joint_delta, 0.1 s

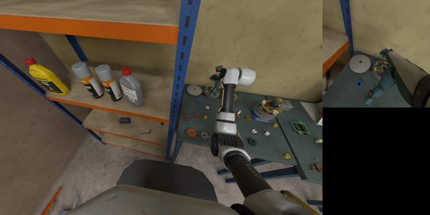R joints 43 6 83 18 -82 17, 652 -219 130, 7 35 -93, 99 -14 2, 96, tips 15 -32 111, 21 126 111, 4 125 112, -12 127 108, -30 122 87. Torso joints 360. Base. Head 9 51. Camera 82 9 604, 60 10 -79, 15 -99 -1

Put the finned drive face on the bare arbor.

R549463349537588411500t500500500i500500500m500500500r500500500l500500500 B500500500
